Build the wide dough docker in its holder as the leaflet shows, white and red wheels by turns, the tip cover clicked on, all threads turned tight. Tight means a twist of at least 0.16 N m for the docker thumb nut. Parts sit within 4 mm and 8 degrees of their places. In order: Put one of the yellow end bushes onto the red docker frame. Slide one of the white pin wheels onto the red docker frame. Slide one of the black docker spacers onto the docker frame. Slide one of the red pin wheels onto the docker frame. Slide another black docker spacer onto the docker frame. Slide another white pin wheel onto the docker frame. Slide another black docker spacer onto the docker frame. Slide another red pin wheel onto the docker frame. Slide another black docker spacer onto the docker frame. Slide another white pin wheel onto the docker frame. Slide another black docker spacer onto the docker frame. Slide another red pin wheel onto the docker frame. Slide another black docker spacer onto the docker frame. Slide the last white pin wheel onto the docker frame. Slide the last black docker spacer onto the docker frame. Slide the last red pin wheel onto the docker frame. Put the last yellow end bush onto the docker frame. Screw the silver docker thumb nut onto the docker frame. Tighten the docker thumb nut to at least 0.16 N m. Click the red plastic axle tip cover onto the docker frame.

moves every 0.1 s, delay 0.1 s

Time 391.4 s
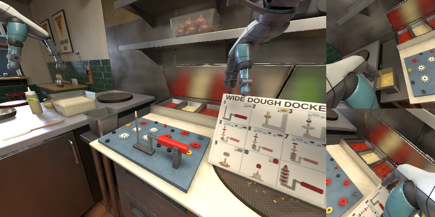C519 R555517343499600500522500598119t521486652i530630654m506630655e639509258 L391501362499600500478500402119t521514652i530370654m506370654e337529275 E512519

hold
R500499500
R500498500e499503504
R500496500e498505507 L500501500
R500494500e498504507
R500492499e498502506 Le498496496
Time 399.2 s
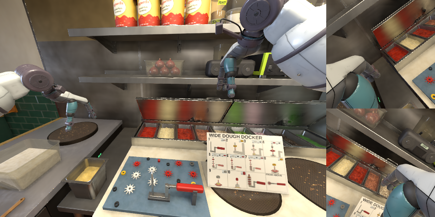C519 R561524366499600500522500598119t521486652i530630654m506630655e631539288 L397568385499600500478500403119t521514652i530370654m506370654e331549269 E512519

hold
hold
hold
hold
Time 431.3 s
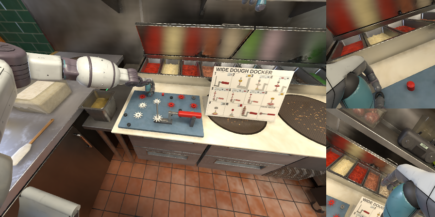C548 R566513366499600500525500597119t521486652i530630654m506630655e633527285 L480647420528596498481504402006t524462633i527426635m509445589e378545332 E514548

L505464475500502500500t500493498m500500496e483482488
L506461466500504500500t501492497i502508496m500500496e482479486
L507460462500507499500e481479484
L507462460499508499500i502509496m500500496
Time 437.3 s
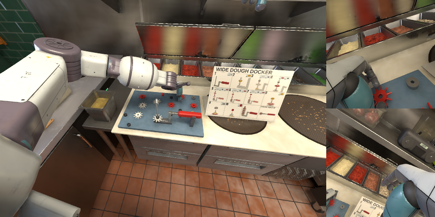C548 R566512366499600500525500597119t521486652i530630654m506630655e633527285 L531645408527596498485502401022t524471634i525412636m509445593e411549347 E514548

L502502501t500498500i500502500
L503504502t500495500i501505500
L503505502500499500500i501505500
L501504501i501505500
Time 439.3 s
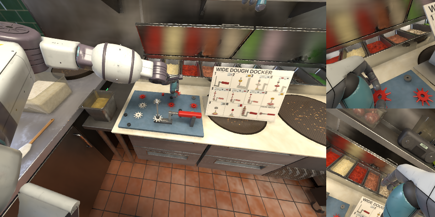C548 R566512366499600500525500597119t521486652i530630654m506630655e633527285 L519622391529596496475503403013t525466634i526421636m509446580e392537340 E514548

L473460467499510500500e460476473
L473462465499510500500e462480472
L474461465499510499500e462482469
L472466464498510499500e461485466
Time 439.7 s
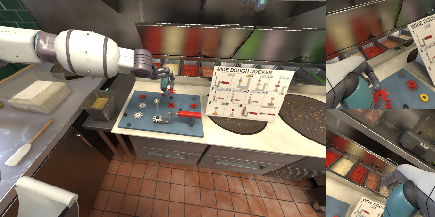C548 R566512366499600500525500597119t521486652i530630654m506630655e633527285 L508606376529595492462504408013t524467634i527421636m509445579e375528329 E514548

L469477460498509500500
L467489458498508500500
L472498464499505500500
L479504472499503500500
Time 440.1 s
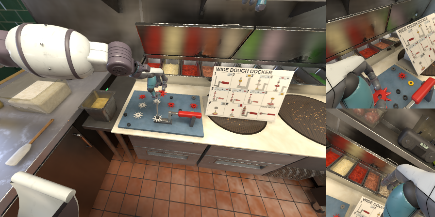C548 R566512366499600500525500597119t521486652i530630654m506630655e633527285 L495598360528595488452503412013t524467634i527421636m509445579e358526314 E514548

L489506484
Lt500494497i501507497m500499499
Lt500495497
L500500501t499498498i500504498
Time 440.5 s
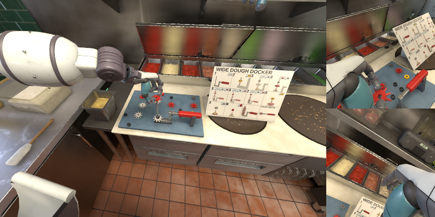C548 R566512366499600500525500597119t521486652i530630654m506630655e633527285 L491599354528595487450503413014t524466634i527421636m509444579e352529308 E514548

Lm500500501e499496499
L499499501t500498498
L500500501
L500502502
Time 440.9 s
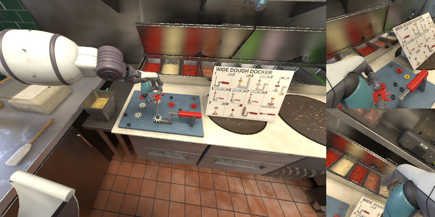C548 R566512366499600500525500597119t521486652i530630654m506630655e633527285 L491599355528595487450503413014t524466634i526420636m509444579e352528308 E514548

L501503503
L501505503
L501506503
L500510501
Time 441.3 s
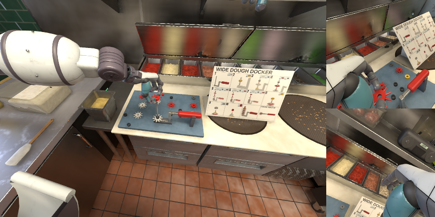C548 R566512366499600500525500597119t521486652i530630654m506630655e633527285 L491601355528595487450502413014t525466634i526420636m509444580e352528308 E514548

L500514500
L500523499i501505498m500501501
L500532500e502511505
L500541500e504514507
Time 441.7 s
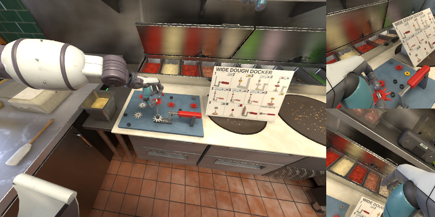C548 R566512366499600500525500597119t521486652i530630654m506630655e633527285 L491606356528595487450502413014t525466634i526421636m509444580e353531310 E514548

L500546501e504517508
L500547500e507521509
L500544500t499497498i501506497m500500499e506520508
L500533500t499496498i501507497m500499499e504517505
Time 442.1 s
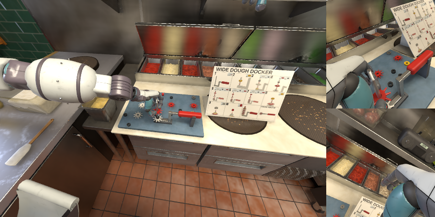C548 R566512366499600500525500597119t521486652i530630654m506630655e633527285 L491627355528595486450502414013t525466634i526421636m509445580e356538313 E514548

L499524500t499498499i501505498e502511503
L500512500t500497498i501506497
Lt500498499i501505498
L500500500m500500501
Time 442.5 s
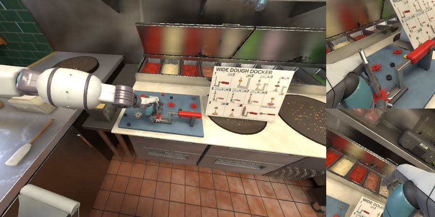C548 R566512366499600500525500597119t521486652i530630654m506630655e633527285 L491636355528595486450502413014t524466634i526421636m509444579e357543315 E514548

hold
Li501504499
L500501500t500499500i500501500
L498501500t500501500i500499500m500500499
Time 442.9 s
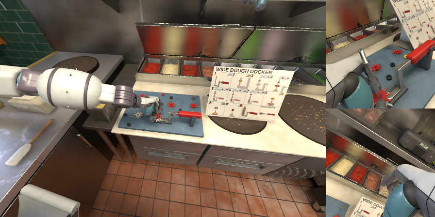C548 R566512366499600500525500597119t521486652i530630654m506630655e633527285 L491636355528595487450503413014t524466634i527421636m509444580e357543315 E514548

L489497502
L477493504500499500500t500501500i500498500m500501500
L463494507500497500500t500503500i499495500m500501504
L454497508501495500500t500502499m500500507e472497464
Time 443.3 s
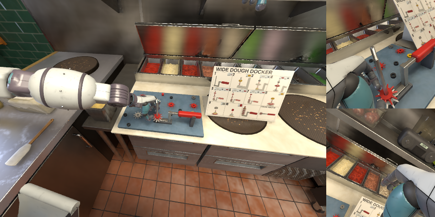C548 R566512366499600500525500597119t521486652i530630654m506630655e633527285 L484635357528595487451503413015t524468634i526419636m509445580e353542311 E514548

L449499508501493501500t500500499i499497499m500500507e472499461
L450500509501492501500m500500507e473501460
L452505508501492501500m500501506e477508461
L453507509501492501500e481510463
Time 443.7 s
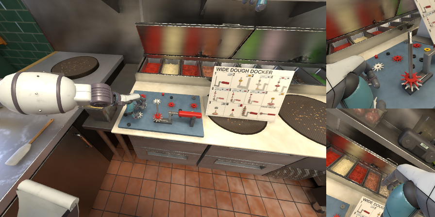C548 R566512366499600500525500597119t521486652i530630654m506630655e633527285 L463634361529595491460504408018t524468633i525415635m509445589e342542295 E514548

L453514508500492502500m500500502e484508468
L455518508501493501500
L465518506501496501500m500500501
L475516504
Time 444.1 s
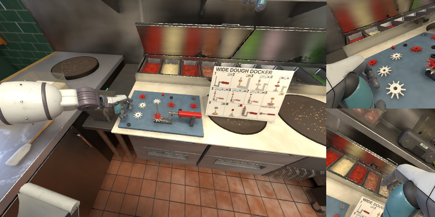C548 R566512366499600500525500597119t521486652i530630654m506630655e633527285 L444640364528596495470504405018t524468633i525415635m509446592e334546281 E514548

L487509503
hold
L500500500
hold
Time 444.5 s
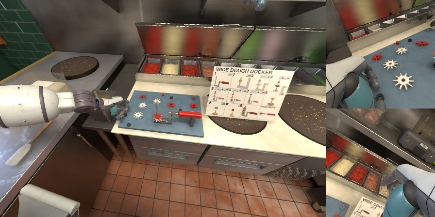C548 R566512366499600500525500597119t521486652i530630654m506630655e633527285 L439644365528596496470504405017t524468633i525415635m509446593e333546278 E514548

L500501500t500499500i500502500
L500508503t500495500i501505500
L500514505
L500512504i501505500
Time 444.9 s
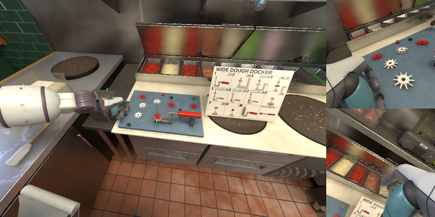C548 R566512366499600500525500597119t521486652i530630654m506630655e633527285 L439646366527596496470504405013t524466633i526419635m509446593e333547279 E514548

Li500505500
Lt500499500i500505500
L500499499t500498500i500505500
Lt500497500i501505500
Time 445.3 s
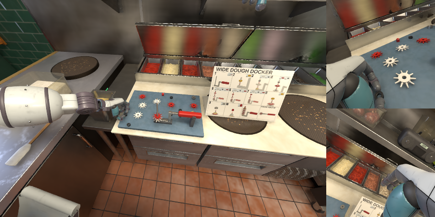C548 R566512366499600500525500597119t521486652i530630654m506630655e633527285 L439648367527596496470504405007t524463633i527425635m509446593e334547280 E514548

Lt500496500i501505500
Lt500499499i500501499
Lt500497498i500504497m500500497
Lt501494497i501506496m500501496
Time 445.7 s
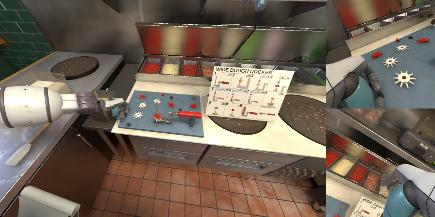C548 R566512366499600500525500597119t521486652i530630654m506630655e633527285 L439648367527596496470504405006t524462633i527426636m509446593e334547280 E514548

L501498500m500501496
L506487499t501492497i502508496m500500496
L512474497m500500496
L522463494500501500500m500500496
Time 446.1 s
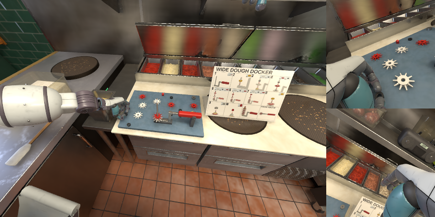C548 R566512366499600500525500597119t521486652i530630654m506630655e633527285 L441644366528596496470504405005t525462633i527427635m509446587e334547280 E514548

L530458493500503499500m500500496
L534457492499505499500
L534458492499507499500m500500496
L536459492499508499500
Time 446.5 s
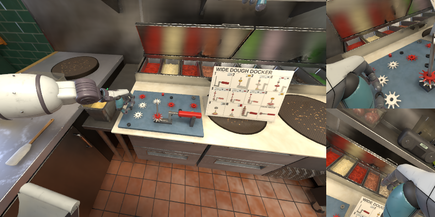C548 R566512366499600500525500597119t521486652i530630654m506630655e633527285 L453627363528596494466504406005t525462633i528427635m509446583e334545281 E514548

L538461492499507499500e510486522
L542464491499507499500m500498498
L544467491500507499500
L546471490499506499500
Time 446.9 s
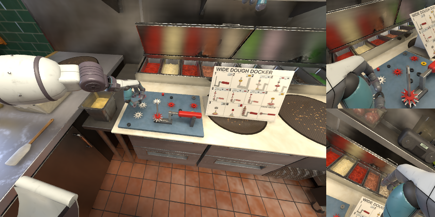C548 R566512366499600500525500597119t521486652i530630654m506630655e633527285 L470610359529595490456504410006t525462633i528427635m509445579e339540290 E514548

L546473491499505499500
L539480492e521485530
L530488493500502499500
L517495496
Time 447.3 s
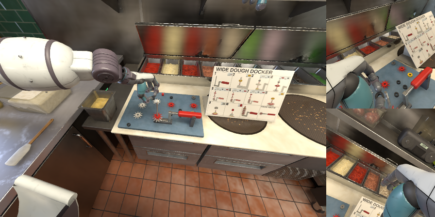C548 R566512366499600500525500597119t521486652i530630654m506630655e633527285 L488600355528595488451504413006t525462633i528427635m509444579e348534304 E514548

hold
hold
hold
hold
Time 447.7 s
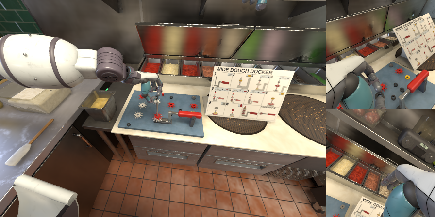C548 R566512366499600500525500597119t521486652i530630654m506630655e633527285 L491599354529595488450504413006t525462633i528427635m509444579e351532307 E514548

L500500500
L501501501
L501502502
L501504503
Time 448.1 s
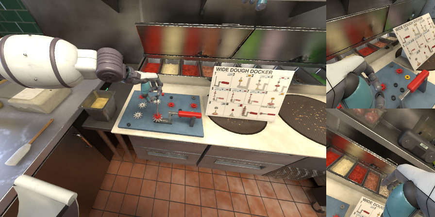C548 R566512366499600500525500597119t521486652i530630654m506630655e633527285 L491600355529595488450504413006t525462633i528427635m509444579e351533307 E514548

L501505503
L501508502
L500511500
L500518499
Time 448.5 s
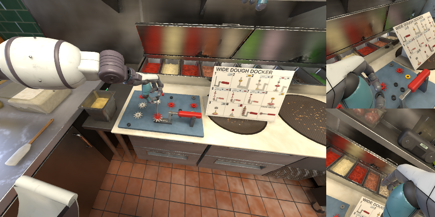C548 R566512366499600500525500597119t521486652i530630654m506630655e633527285 L491602356529595488450504413006t525462633i528427635m509444579e352533308 E514548

L500526500500499500500
L500535501e504511506
L500541501e505512507
L500543500
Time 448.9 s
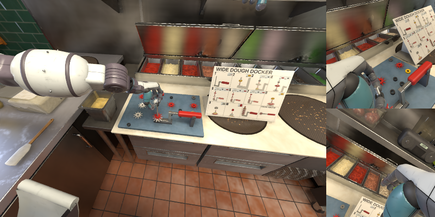C548 R566512366499600500525500597119t521486652i530630654m506630655e633527285 L491615356529595488451504413006t525462633i528427635m509444579e353537310 E514548

L500543500
L500537500
L499527500
L500515500
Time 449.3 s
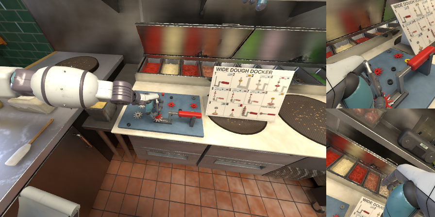C548 R566512366499600500525500597119t521486652i530630654m506630655e633527285 L491632355529595488451504413006t525462633i528427635m509444579e355544313 E514548

L500506500
hold
hold
hold
L500501500t500496499i500504499
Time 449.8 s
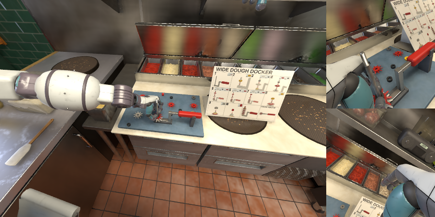C548 R566512366499600500525500597119t521486652i530630654m506630655e633527285 L491634355529595488451504413006t525462633i528427635m509444579e355547313 E514548

L499500501t499500500i500501500
L496493507t500501500i500499500e499492499
L492487516e497488497
L491491529t501502500i500497500m500500501e501488501
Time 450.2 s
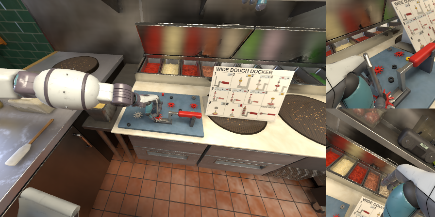C548 R566512366499600500525500597119t521486652i530630654m506630655e633527285 L490633356529595488451504413006t524462633i527427635m509444579e355545313 E514548

L492501539500499501500t500504500i499494500m500501506e508492509
L496511548500499502500t500507501i499491500m500502509e516495517
L500518552500498502500t499508501i498489500m500502509e523499523
L503521553501498502500m500500507
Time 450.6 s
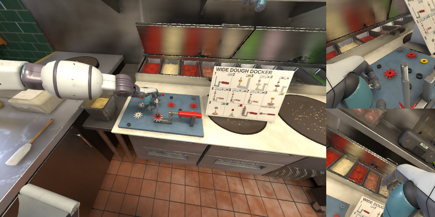C548 R566512366499600500525500597119t521486652i530630654m506630655e633527285 L487634375527595488451503413015t525468634i527419635m509446586e358542317 E514548

L502525548500498502500t500502499m500499505
L502521539t500500499
L501517529e517503514
L500511515
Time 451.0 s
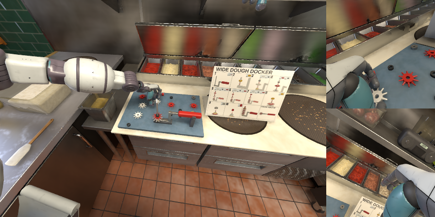C548 R566512366499600500525500597119t521486652i530630654m506630655e633527285 L488643394526596488453502412022t524471633i525413635m509446592e369543326 E514548

hold
L500499500
hold
hold
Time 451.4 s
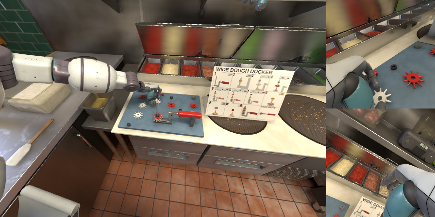C548 R566512366499600500525500597119t521486652i530630654m506630655e633527285 L488645396526596489453502412022t524471633i525413635m509445592e372543328 E514548

hold
L500504500t500497500i500504500
L499508500t500495500i500505500
Li501505500
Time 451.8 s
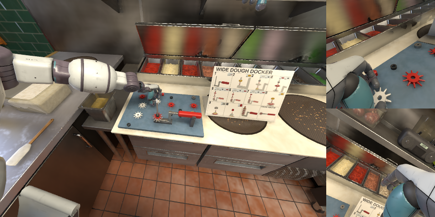C548 R566512366499600500525500597119t521486652i530630654m506630655e633527285 L488645396526596489453502412021t524471633i525414635m509445592e372544328 E514548

L500502500t500497500i501505500
Li501505500
Lt500498500i500505500
Lt500497500i500505500
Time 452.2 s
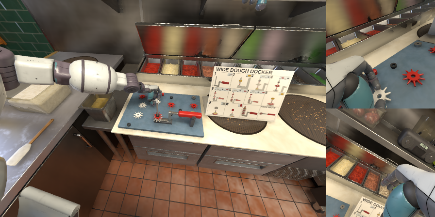C548 R566512366499600500525500597119t521486652i530630654m506630655e633527285 L488647396526596489453502412013t524466633i526421635m509445592e372544328 E514548

Lt500496500i500500499
Lt500498499i500503499
Lt500496497i501506497m500500497
Lt501494497i502509496m500501496
L500500499m500500496
L500488495m500500496
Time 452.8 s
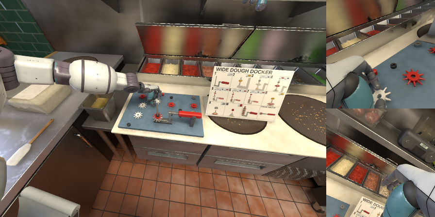C548 R566512366499600500525500597119t521486652i530630654m506630655e633527285 L488647396526596489453502412012t524465633i526421636m509445591e372544328 E514548

L501474490m500500496
L502460483m500500496e487482489
L501455476500501500500e486479487
L502453473m500500496e483479484
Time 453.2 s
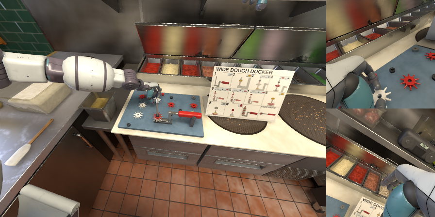C548 R566512366499600500525500597119t521486652i530630654m506630655e633527285 L488637392526596489454503411012t525465633i527421635m509446585e368541325 E514548

L502454471499501499500e484482484
L502453472499502499500m500500497e485483484
L502454473m500499498e487484485
L502453472499502499500e486485483
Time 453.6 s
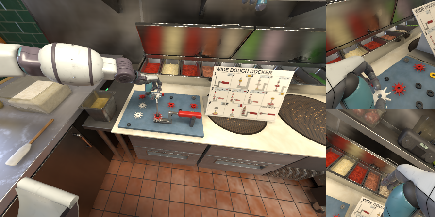C548 R566512366499600500525500597119t521486652i530630654m506630655e633527285 L489617380527596489452503412012t525465634i527422635m509446581e361533318 E514548

L502456469498502499500e488486484
L502467462e486492484
L503480457499501500500e488497486
L502494461499501500500
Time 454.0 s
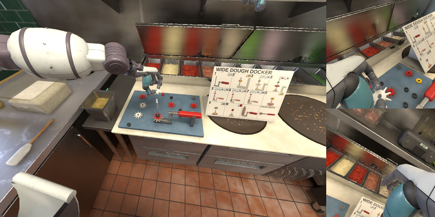C548 R566513366499600500525500597119t521486652i530630654m506630655e633527285 L490600367528595488451503413012t525465634i527422635m509445579e355528311 E514548

L502502471
L501505484
hold
hold
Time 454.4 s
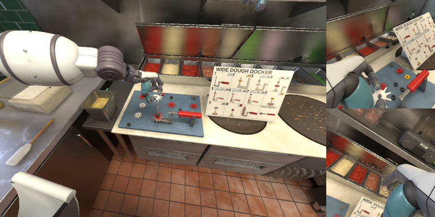C548 R566512366499600500525500597119t521486652i530630654m506630655e633527285 L491599355528595487451503413012t525465634i527422635m509445579e352529308 E514548

hold
L500503501
L500505503
L501506504
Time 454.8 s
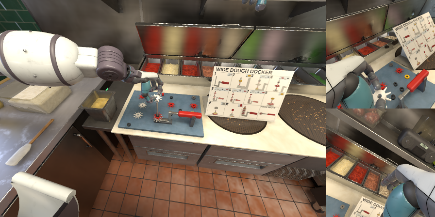C548 R566512366499600500525500597119t521486652i530630654m506630655e633527285 L491599355528595487450503413012t525465634i527422635m509445579e352530308 E514548

L501507503
L501510501
L500514500
L500521499e501505503
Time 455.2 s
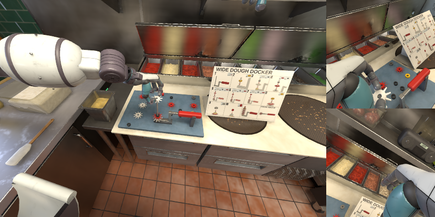C548 R566512366499600500525500597119t521486652i530630654m506630655e633527285 L491603356528595487450502413012t525465634i527422635m509445579e352531309 E514548

L499528500e502508504
L500535500e504513506
L500540501e505516507
L500542500e504517507
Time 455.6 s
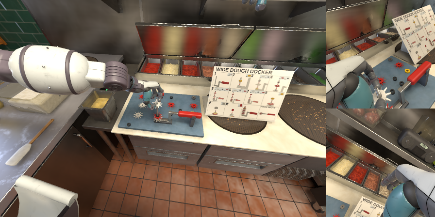C548 R566512366499600500525500597119t521486652i530630654m506630655e633527285 L491614356528595487450502413012t525465634i527422635m509445579e354534311 E514548

L500538500e505517507
L500529500e504513505
L500519500
L499510500
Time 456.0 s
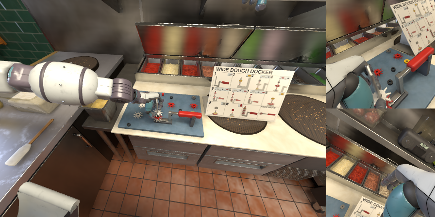C548 R566512366499600500525500597119t521486652i530630654m506630655e633527285 L491628355528595486450502414012t525465634i527422635m509445579e356541314 E514548

hold
hold
hold
hold
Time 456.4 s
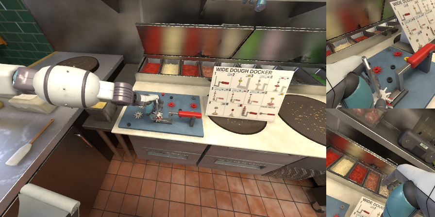C548 R566512366499600500525500597119t521486652i530630654m506630655e633527285 L491632356528595487450503413012t525465634i527422635m509445579e356542314 E514548

Lt500495498i501506498m500500499
Lt500498499i500502499m500500499
L494494501500501500500t500501500i500499500m500500501
L487487501500503500500m500500501
L475488500501507500500t500502500i500499500
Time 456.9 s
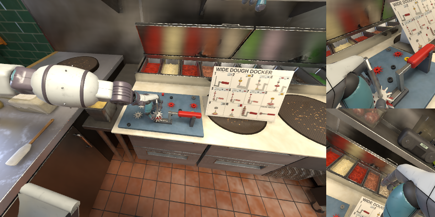C548 R566513366499600500525500597119t521486652i530630654m506630655e633527285 L489631356528595487449503414013t525466633i527421635m509445579e355542313 E514548

L466497498501511500500t500504500i499495500m500501505
L461506496501514500500t500502500i499495500m500501509e476502468
L461512493501515500500t499500500m500501509
L463516492500515500500m500500507
